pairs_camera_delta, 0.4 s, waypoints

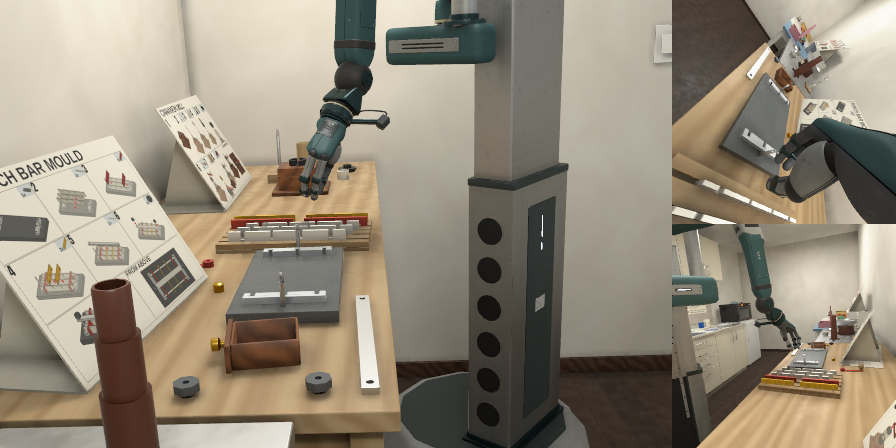R -39 -65 1342, -22 91 35, -36 26 -90, 20, tips 15 29 125, 21 64 126, 4 65 125. Base. Camera 412, -5 -96 -26

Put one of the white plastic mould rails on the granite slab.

position x=+0 y=+0 z=-1 rotation rx=+0.1 ry=+0.0 rz=+0.1 grip=+1 thumb thumb_x=+0 thumb_y=+0 thumb_z=+0 index index_x=+0 index_y=+0 index_z=+0 middle middle_x=+0 middle_y=+0 middle_z=+0 | base forward=+93 left=+6 turn_left=+7.3
